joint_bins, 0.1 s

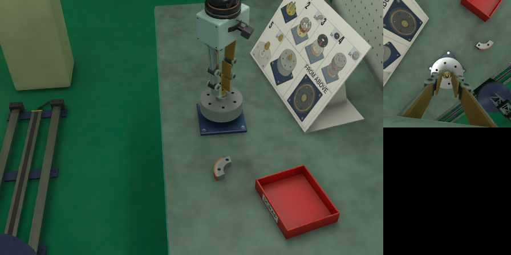R joints -11 50 90 0 40 -121, 880 165 127, 0 0 -100, -75 -66 0, 31. Torso joints 204. Camera 724 -929 999, 4 73 -68, 100 -9 -3

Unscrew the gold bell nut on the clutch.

128 128 128 128 128 160 45 128
